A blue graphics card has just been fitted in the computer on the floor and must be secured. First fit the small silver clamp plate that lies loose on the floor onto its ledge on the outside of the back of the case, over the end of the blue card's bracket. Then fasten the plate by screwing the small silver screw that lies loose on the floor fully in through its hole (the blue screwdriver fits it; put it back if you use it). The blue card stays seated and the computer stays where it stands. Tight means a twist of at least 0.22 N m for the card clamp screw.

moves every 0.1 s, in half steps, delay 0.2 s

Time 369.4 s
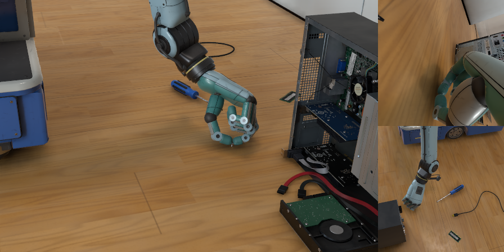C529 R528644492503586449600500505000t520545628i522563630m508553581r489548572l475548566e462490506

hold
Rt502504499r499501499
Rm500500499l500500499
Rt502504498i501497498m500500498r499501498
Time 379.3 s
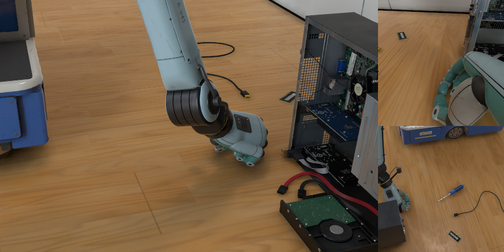C529 R528646492490584554598501518000t521545628i523563630m508553581r489549572l474548565e461500460

hold
hold
hold
hold
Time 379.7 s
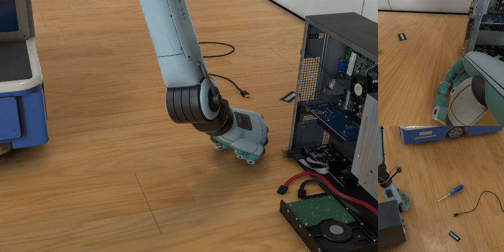C529 R528644492490584554598500518000t521545628i523563630m508553581r489549572l474548565e462499460

R501498503488500497500
R500496504475500494500
R499494506465500492500
R499492506459498494500
R496494507457498494500e500452554
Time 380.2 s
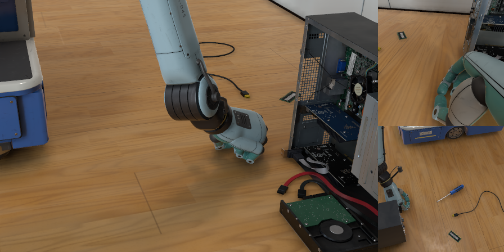C529 R528644492492587548598500518000t521545628i523563630m508553581r489549572l474548565e464495463

R498494508457498494500e490460558
R496496507458498493500t501503499i500497498e480468558
R498496508458498493500r499501499
R496498507456498492500t501504498i500496498m500500499r499501498l500500499
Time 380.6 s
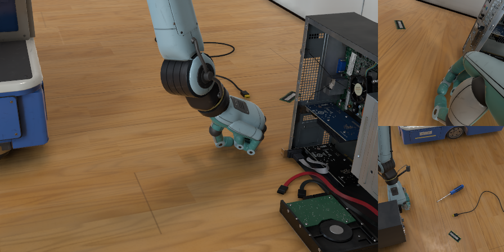C529 R528644492495596528598500518000t521545628i523563630m508553581r489549572l474548565e463488471

R498498508456498492500t501505498m500500498l500501498
R496498510456500492500i501496498m500500497r500501498
R496498510458500493500r500501498l501501498
R496498510458500493500
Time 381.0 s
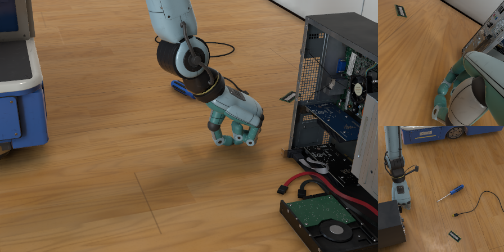C529 R528644492500600505598499519000t521545629i522563630m508553579r488549570l474549564e457486479

R495500509458498493500
R498500508456498492500
R498500508456498492500
R499500506455500493500
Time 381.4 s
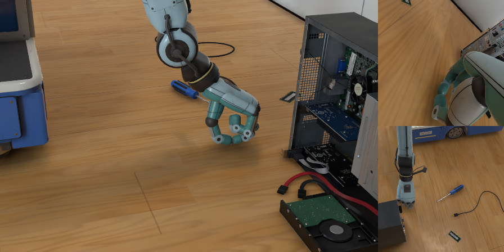C529 R528643493504599484598500520000t521545629i523563630m508553577r488550569l475549562e454486488

R497502505455500493500
R497502505456500492500
R497502505454498491500
R496502507454498491500
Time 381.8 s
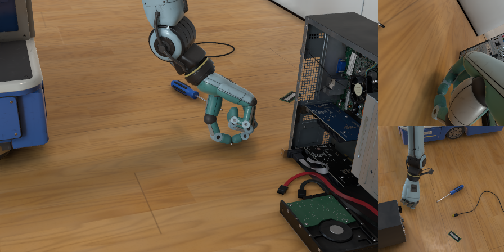C529 R528643493508592462598500520000t521545629i523563630m508553577r488550569l475549562e457487497

R498502508456500492500
R498504508456500492500
R499504506459500491500
R498502503469500493500
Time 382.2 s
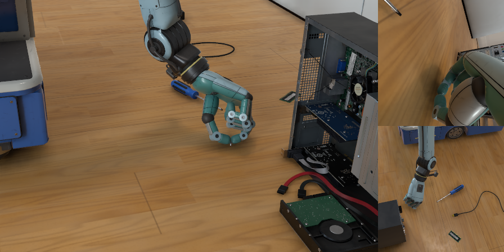C529 R527643493512581442598500521000t521545629i523563630m508553577r488550569l475549562e455493506

hold
Rt500504498
R500500500496498500500t500503498i500497498m500500501r500500501l500499501
R500500500m500500502
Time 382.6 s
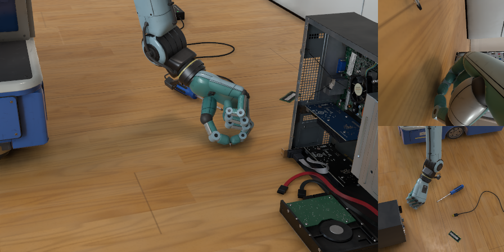C529 R527643493514570431598500520000t521545629i523563630m508553577r488550569l475549562e453498510

Rr500499502l500499502
Rm500500502
R500502500
R500504500
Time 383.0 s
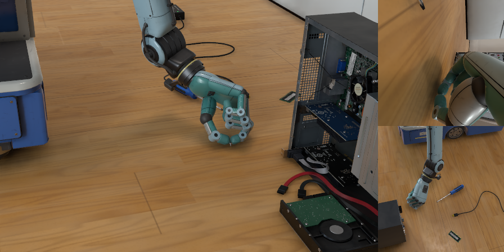C529 R527643493515570430598501521000t521545628i522563630m508552579r488549571l474548564e453498510

hold
hold
hold
hold
